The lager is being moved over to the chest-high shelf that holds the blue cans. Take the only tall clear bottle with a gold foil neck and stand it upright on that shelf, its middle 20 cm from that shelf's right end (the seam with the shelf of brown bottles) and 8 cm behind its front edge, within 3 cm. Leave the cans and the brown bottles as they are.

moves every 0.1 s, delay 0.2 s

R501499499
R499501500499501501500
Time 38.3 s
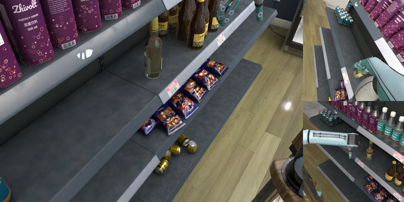C543 R571602449500600500401500484096t515488623i521606624m504606625r487607622l472604602e622551365

R498504503497504502500
R494509507494508505500
R491514510490512507500
R487518513488515510500
R486520515486516511500
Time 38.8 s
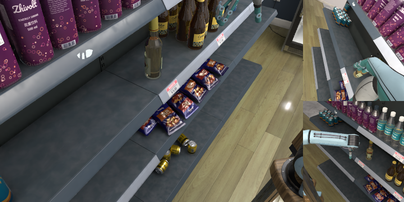C543 R569604450497600496401496490096t515488623i521606624m504606625r487607622l472604602e619551367

R486521515486517511500
R487522515486517511500
R487522514486517511500
R487523513486517511500
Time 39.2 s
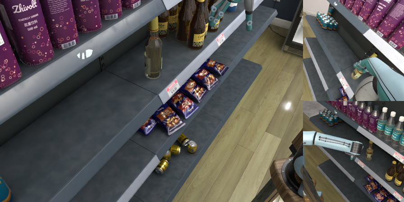C543 R564610455483597482402484510096t515488623i521606624m504606625r487607622l472604602e614552373

R487523513486517511500
R487523514486518511500
R487522514486518511500
R487522513486518511500
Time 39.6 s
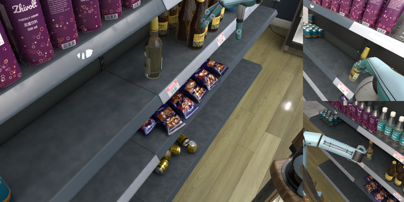C543 R559617459468591472407476529096t515488623i521606624m504606625r487607622l472604602e610552377

R487523513486517511500
R487523513486517511500
R486523513486517511500
R486522512486517511500
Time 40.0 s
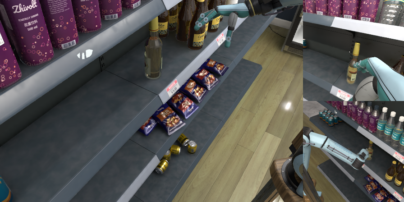C543 R553625464449579466421472554096t515488623i521606624m504606625r487607622l472604602e604554384

R486522512486517511500
R486522512486518511500
R485522513486518511500
R485521513486518511500
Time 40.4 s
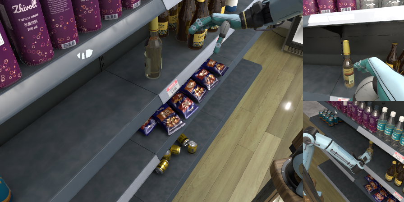C543 R547633468432565466437473573096t515488623i521606624m504606625r487607622l472604602e599557389

R485521513486517510500
R484521512486517511500
R483520512486517511500
R483520512486518511500
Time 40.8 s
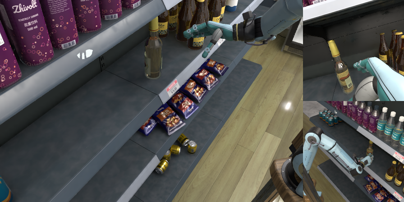C543 R542639473419551472457479588096t515488623i521606624m504606625r487607622l472604602e593559395

R483519512486517511500
R482518512486517511500
R484516510488515509500
R488512508490512507500
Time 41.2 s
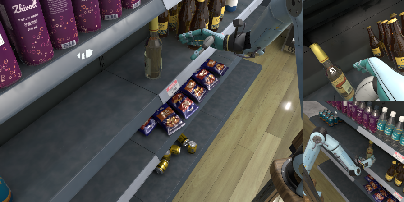C543 R535646478408535482477490597096t515488623i521606624m504606625r487607622l472604602e587563399

R493507505494508505500
R497503502
hold
hold
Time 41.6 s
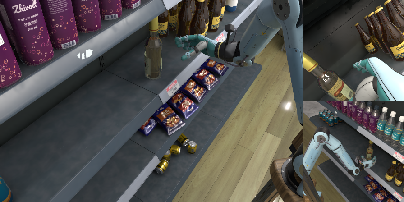C543 R531650482404526491490499600096t515488623i521606624m504606625r487607622l472604602e583565401

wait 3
R501498498
R501497498
hold
hold
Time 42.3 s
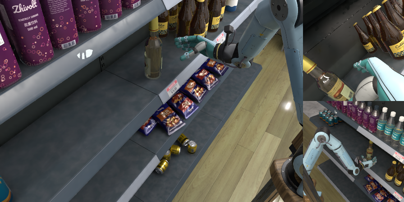C543 R531650482404526492491500600096t515488623i521606624m504606625r487607622l472604602e583565400

hold
R495499499
R488500499
R474500498
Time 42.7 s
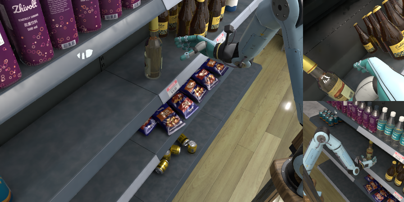C543 R531649482404526492491500600096t515488623i521606624m504606625r487607622l472604602e583564400

R462501497
R451500495500500500500
R447500494
R451499494
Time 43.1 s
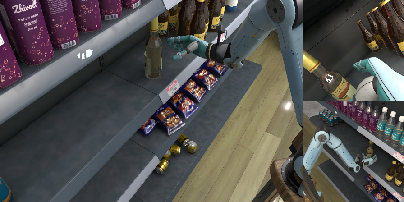C543 R521650481404526491491500600096t515488623i521606624m504606625r487607622l472604602e580565400

R457499494
R468498495
R478498496
R488499497
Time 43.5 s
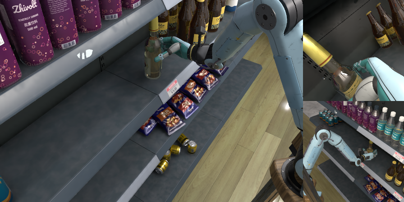C543 R504650480404526491491500600096t515488623i521606624m504606625r487607622l472604602e573568397

R495499498
hold
hold
hold
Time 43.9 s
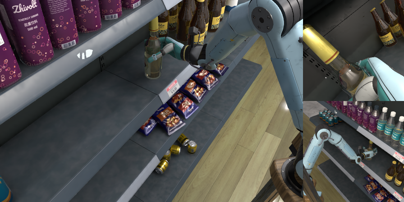C543 R501650480404526492491500600096t515488623i521606624m504606625r487607622l472604602e571568396

Rt500502501i500499501m500498500r500498500l500499501
Rt500505501i500495501m500495500r500495500l500497502
Rt500504501m500495500r500495500
Rt500504501i500494501m500495500r500495500l500497501
Rt500506500i500494500m500495500r500495500l500497502
Rm500495500r500495500
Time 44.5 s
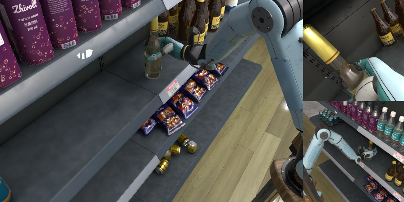C543 R501650479404526492491500600093t515493624i521600625m504601625r488601622l472601604e571568396

Rt500504500i500496500m500495500r500495500l500501500
Rt500505500i500495500m500495500r500495500l500499500
Rt500505500i500495500m500495500r500495500l501498501
Rt500505500i500495500m500495500r500495500
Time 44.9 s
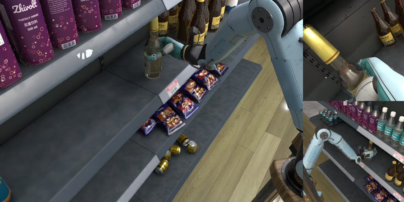C543 R501650479404526492491500600080t515499624i521593625m504594625r488594622l472600605e571568396

Rt500505500i500495500m500495500r500495500l500501500
Rt500505500i500495500m500495500r500495500l500498501
Ri500495500m500495500r500495500l500496502
Rt500504500i500495500m500495500r500495500
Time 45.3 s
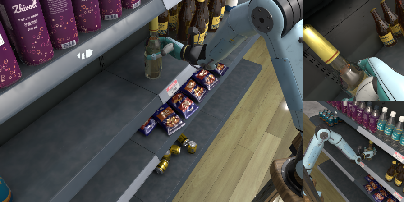C543 R501650479404526492491500600068t515505624i521587625m504589625r488589622l472598605e571568396

Rt500504500i500499500m500495500r499500500l500496502
Rt500504500i500501500m500495500r500501500l500496502
Rt500504500m500495500r500501500l500496501
Rt500504500m499500500l500496501
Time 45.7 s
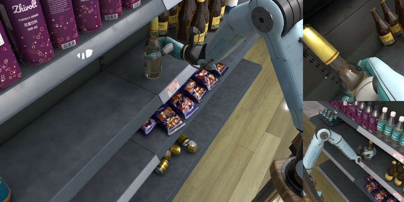C543 R501650480404526491491500600058t515510624i521584625m504583625r487586622l472593608e571568396

Rt500504500m500501500
Rt500509499i500495500m500498499r500499500l500502499
Rt501527495i500485499m500492498r500496500l500501500
Rt503543487i499477496m500487497r500494500
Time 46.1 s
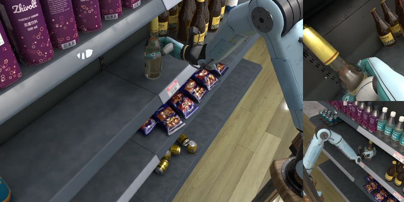C543 R501650479404526491491500600056t515512624i521584625m504582625r487587622l473588610e571568396

R501498499t504545485i499478496m500486497r500493500l500498501
R501493500t504545483i499477495m501483496
R502488500t504544484r501493499l500497501
R502482499
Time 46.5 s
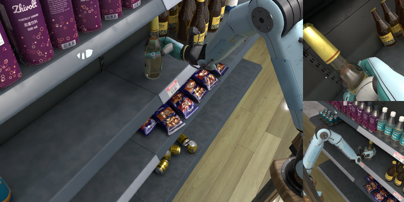C543 R500650479404526492491500600047t516517624i520578624m504580625r487584622l472589609e571568396

R502479499
R502484499m500488497r500492499l502496501
R501488499
hold
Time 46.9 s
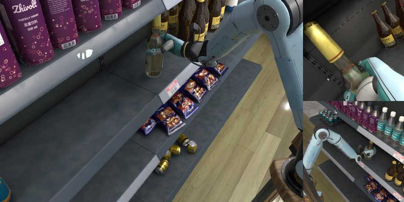C543 R501645479404525492491500600042t516519623i519575623m504577625r488583621l471589609e574566394

R502495499500500499500
hold
hold
hold
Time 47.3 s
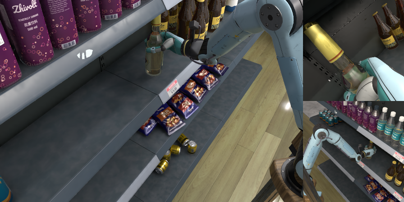C543 R501644480404526491491500600042t516519623i519576623m504576625r487583621l472589609e575566394

R498497494501499499500
R493496487501497499500
R485496475501495499500
R477496464501493499500t503541485i501481497l503497501
R470497454501491499500
